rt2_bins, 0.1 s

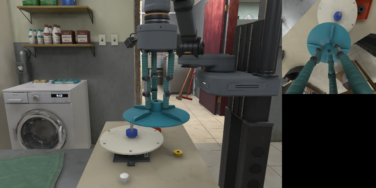R 394 427 211, 0 0 -100, 11 -99 0, 38. Camera 435 942 350, 0 -98 -22, -100 0 -1

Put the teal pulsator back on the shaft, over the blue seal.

0 138 113 129 128 128 128 196
